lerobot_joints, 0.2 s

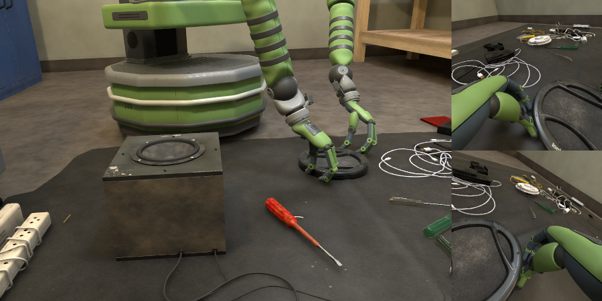R joints 9 90 -4 79 19 -27 -20, 651 -168 21, -5 13 -99, 98 -18 -8, 35, tips 14 16 146, 23 66 144, 6 66 144. L joints 19 97 16 72 8 -20 -25, 661 49 24, -7 -43 -90, -99 -9 12, 36, tips 14 -16 146, 23 -67 143, 6 -66 143. Torso joints 23. Camera 1065 -1033 453, -61 71 -36, 77 64 -4
{"right_j1.pos": 8.5, "right_j2.pos": 90.1, "right_j3.pos": -3.8, "right_j4.pos": 79.2, "right_j5.pos": 19.4, "right_j6.pos": -26.9, "right_j7.pos": -20.3, "right_grip.pos": 30, "right_thumb_x.pos": 13.7, "right_thumb_y.pos": 15.7, "right_thumb_z.pos": 146.5, "right_index_x.pos": 23.0, "right_index_y.pos": 65.9, "right_index_z.pos": 143.6, "right_middle_x.pos": 6.0, "right_middle_y.pos": 66.4, "right_middle_z.pos": 143.7, "left_j1.pos": 19.1, "left_j2.pos": 96.6, "left_j3.pos": 16.1, "left_j4.pos": 72.5, "left_j5.pos": 7.8, "left_j6.pos": -19.7, "left_j7.pos": -24.6, "left_grip.pos": 30, "left_thumb_x.pos": 13.9, "left_thumb_y.pos": -16.0, "left_thumb_z.pos": 146.4, "left_index_x.pos": 22.7, "left_index_y.pos": -66.7, "left_index_z.pos": 143.5, "left_middle_x.pos": 5.9, "left_middle_y.pos": -66.4, "left_middle_z.pos": 143.5, "t1.pos": 22.7}

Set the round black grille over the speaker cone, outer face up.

{"right_j1.pos": 8.4, "right_j2.pos": 89.8, "right_j3.pos": -3.6, "right_j4.pos": 79.7, "right_j5.pos": 19.4, "right_j6.pos": -26.9, "right_j7.pos": -20.2, "right_grip.pos": 32, "right_thumb_x.pos": 15.7, "right_thumb_y.pos": 13.8, "right_thumb_z.pos": 146.5, "right_index_x.pos": 23.0, "right_index_y.pos": 66.9, "right_index_z.pos": 144.6, "right_middle_x.pos": 6.0, "right_middle_y.pos": 65.8, "right_middle_z.pos": 143.8, "left_j1.pos": 19.1, "left_j2.pos": 96.3, "left_j3.pos": 16.2, "left_j4.pos": 73.1, "left_j5.pos": 7.9, "left_j6.pos": -19.9, "left_j7.pos": -24.5, "left_grip.pos": 30, "left_thumb_x.pos": 15.1, "left_thumb_y.pos": -15.2, "left_thumb_z.pos": 145.8, "left_index_x.pos": 23.5, "left_index_y.pos": -66.2, "left_index_z.pos": 144.4, "left_middle_x.pos": 5.9, "left_middle_y.pos": -66.1, "left_middle_z.pos": 143.7, "t1.pos": 22.7}
